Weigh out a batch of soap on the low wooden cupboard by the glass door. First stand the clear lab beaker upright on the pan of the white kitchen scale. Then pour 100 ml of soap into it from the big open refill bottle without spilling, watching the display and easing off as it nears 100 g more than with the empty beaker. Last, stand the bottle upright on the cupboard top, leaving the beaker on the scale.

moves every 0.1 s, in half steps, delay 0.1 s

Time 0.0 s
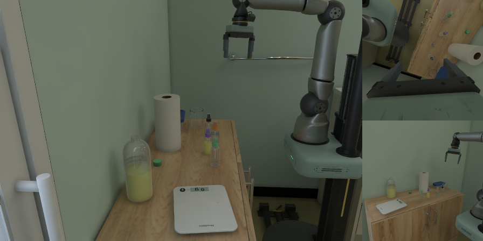C520 R560546567495599488409491460110e651504565

hold
B500505500
B500518500
B500534500
B500543500
B500541500
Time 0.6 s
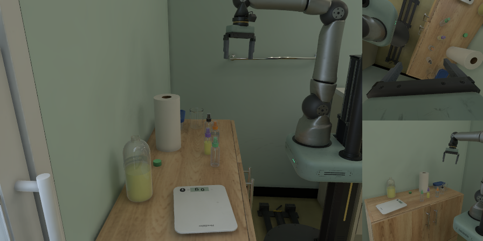C520 R559546557495599488409491460110e650504557

B500530500
B500514500
hold
hold
hold
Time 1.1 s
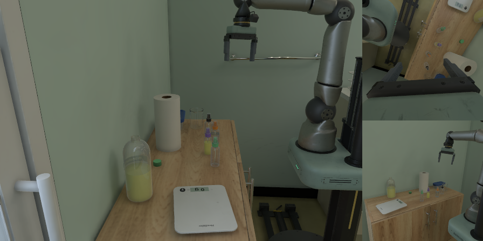C520 R558546546495599488409491460110e649504544

hold
hold
hold
R492514517499506499500
R483532536499512499500
R474550552497520497500
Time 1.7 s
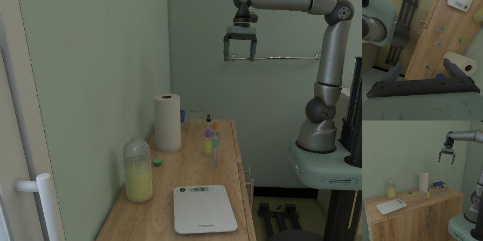C520 R558546547495599488408491461110e648504544

R468560563494530497500
R464564571493540496500
R466566569491546497500
R466566569490552499500
R467566571489556498500
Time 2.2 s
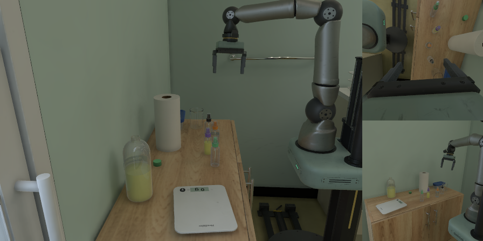C520 R549564565494598483401492493110e638504545

R466566569489560498500
R466564566489564500500
R468562563489564503500
R468560561487564505500
R468558558488566508500
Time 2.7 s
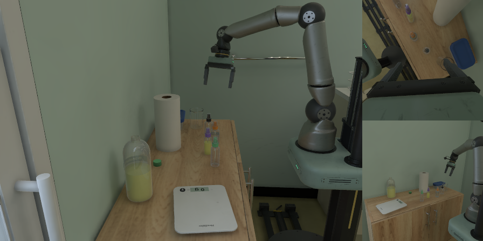C520 R539582584483596478414496551110e624506549

R470558556490566507500
R469556554492564509500
R469556554492564512500
R469558554493562513500
R471558546495558512500
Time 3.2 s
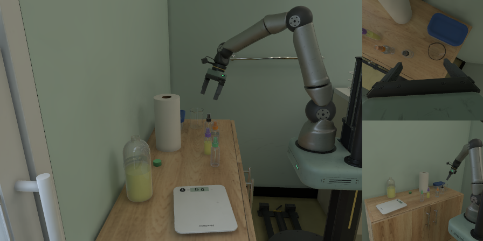C520 R531598600463592486462499592110e615509553

R474550531497538506500
R479538516500516503500
R488522508
hold
hold
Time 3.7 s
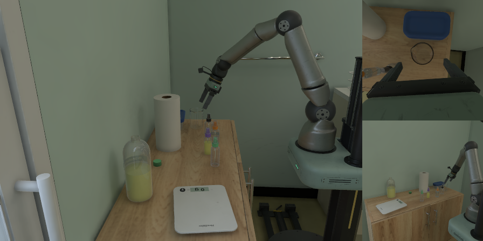C520 R525610608455589496491500600110e606512556

hold
hold
R491514497
R481530496
R472548498
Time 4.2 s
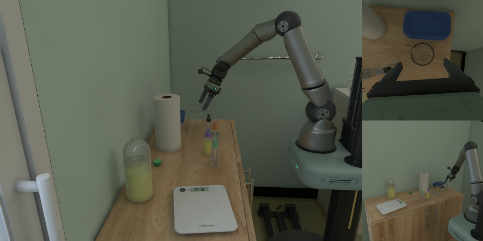C520 R523613608455589496491500600110e606512556

R467560497
R467558497
R473550497
R482538499
R487526499
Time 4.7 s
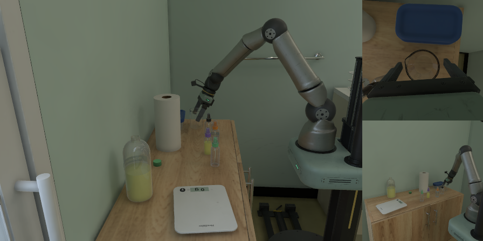C520 R516626607455589496491500600110e594519560

R493512499
hold
hold
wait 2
R500500500500500500460
R500500500500500500460
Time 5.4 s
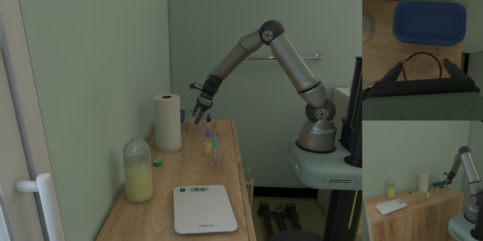C520 R514630607455589496491500600110e592521561

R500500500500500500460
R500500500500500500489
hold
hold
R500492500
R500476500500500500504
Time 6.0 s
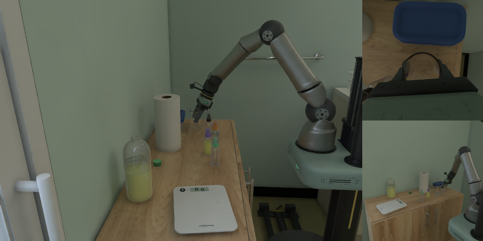C520 R514630607455589496491500600070e592521561

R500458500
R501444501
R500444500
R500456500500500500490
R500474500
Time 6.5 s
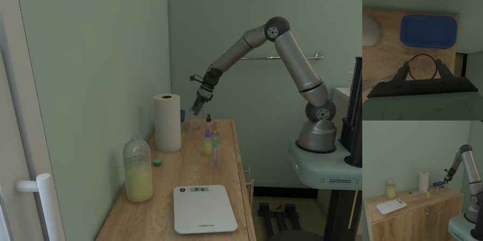C520 R514619607455589496491500600071e597517557

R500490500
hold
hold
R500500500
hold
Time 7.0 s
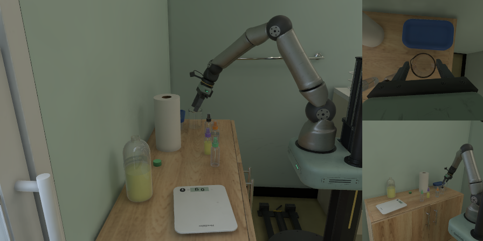C520 R514615607455589496491500600071e598516557

hold
hold
R500500500500500500540
R500500500500500500540
R500500500500500500540
R500500500500500500513
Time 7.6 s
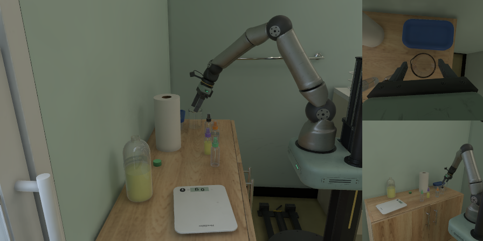C520 R514615607455589496491500600097e598516557

hold
hold
R497510500
R493528499
R492544500
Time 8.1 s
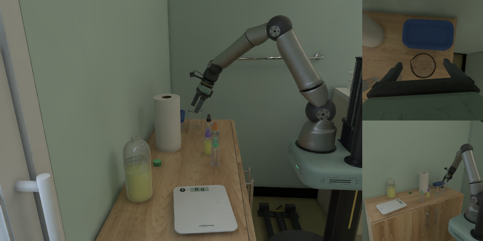C520 R514615607455589496491500600110e597517557

R494554500
R497552500
R499540499
R499522499
hold
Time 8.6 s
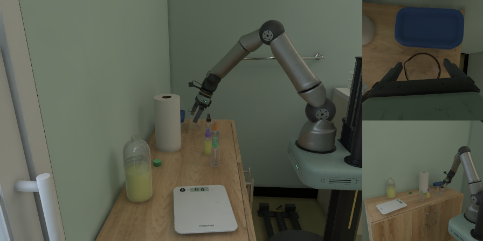C520 R512628607455589496491500600110e592521560

R500502500
R500500500
hold
hold
R500500500500500500460
R500500500500500500460
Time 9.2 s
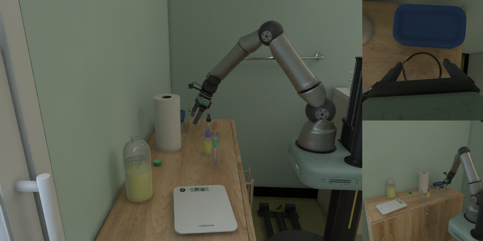C520 R512629607455589496491500600110e591521561

R500500500500500500468
hold
hold
hold
R500490500
R500476500
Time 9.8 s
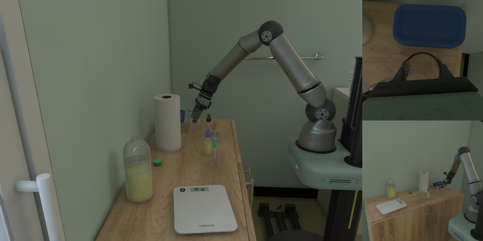C520 R512629607455589496491500600070e591521561

R500458500
R500444500
R500444500
R501456501
R500472500
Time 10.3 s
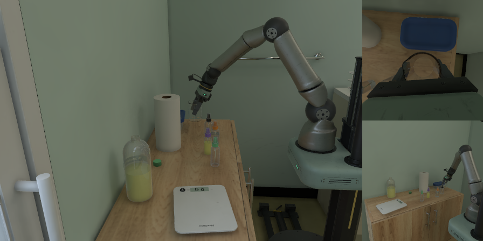C520 R512618607455589496491500600070e596518557

hold
hold
hold
hold
R500476497
